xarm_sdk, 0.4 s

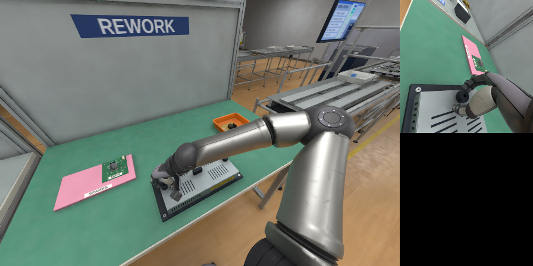R 401 -47 865, -1 0 -100, 72 70 -1, 33, tips 13 16 104, 20 62 105, 5 62 105, -9 34 56. Base. Camera 126 -42 1307, 68 -36 -63, -47 -88 0
arm.set_servo_cartesian([401.3, -46.5, 865.5, -179.6, -0.4, 134.1])
arm.set_gripper_position(353)
arm.move_thumb(12.6, 16.2, 104.4)
arm.move_index(19.9, 62.0, 105.2)
arm.move_middle(5.4, 62.5, 105.0)
arm.move_ring(-8.5, 33.7, 55.5)
base.move(0.0, 0.0, 0.0)

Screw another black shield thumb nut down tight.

arm.set_servo_cartesian([403.0, -47.1, 865.0, -179.9, -0.1, 177.1])
arm.set_gripper_position(352)
arm.move_thumb(12.8, 15.9, 104.4)
arm.move_middle(5.4, 62.5, 104.9)
arm.move_ring(-8.5, 33.8, 55.1)
base.move(-0.1, 0.1, 0.0)
